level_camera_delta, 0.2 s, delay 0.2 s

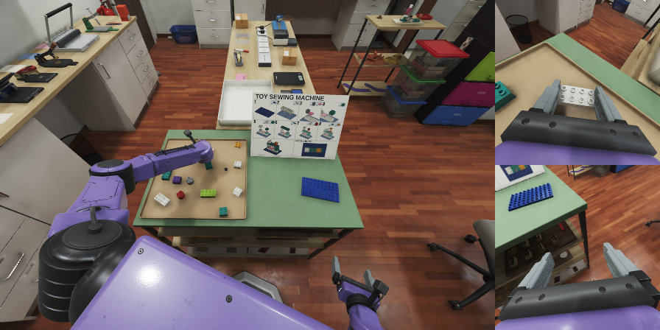R 351 713 88, 32 57 75, 92 0 -39, 94. L -276 704 642, -44 56 70, 84 0 54, 63. Base. Head 23 54. Camera 1512, 0 81 59, 100 0 0

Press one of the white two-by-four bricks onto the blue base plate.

R500500500 L545451481500507500490 B500500500
